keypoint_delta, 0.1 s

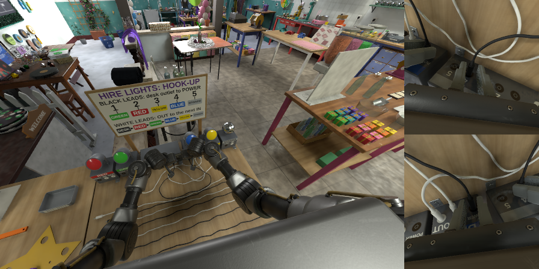R -80 717 441, -25 93 28, -94 -16 -30, 21. L -178 717 407, 17 89 42, -90 31 -30, 21. Base. Camera 768, 0 75 66, 100 0 0

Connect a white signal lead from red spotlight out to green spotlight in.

R506487492 L500488492 B500500500
